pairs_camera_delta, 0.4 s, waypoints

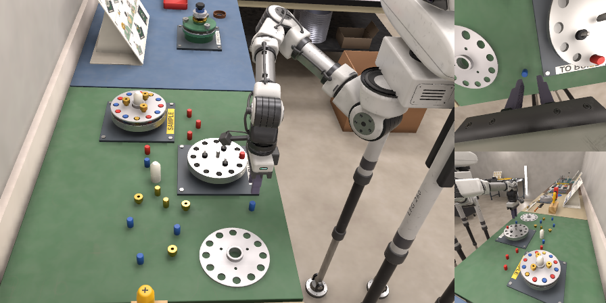R 68 81 1125, -8 75 66, -10 -66 74, 27. Base. Camera 1729, 8 -75 -65

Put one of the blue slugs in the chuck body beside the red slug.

position x=+0 y=+24 z=+2 rotation rx=-0.3 ry=+0.0 rz=+0.1 | base forward=+0 left=+0 turn_left=+0.0
